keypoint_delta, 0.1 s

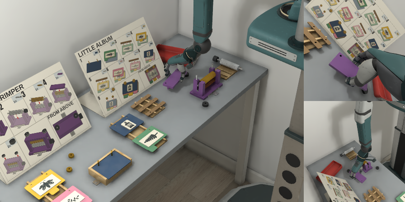R 89 1219 1780, -2 100 4, -84 -4 55, 46, tips 15 16 124, 23 77 125, 6 78 125. Base. Camera 1280, -1 61 80, 100 1 0

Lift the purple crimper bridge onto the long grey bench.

R488519501494498504519503487t502525494i499485497m500489497 B500500500
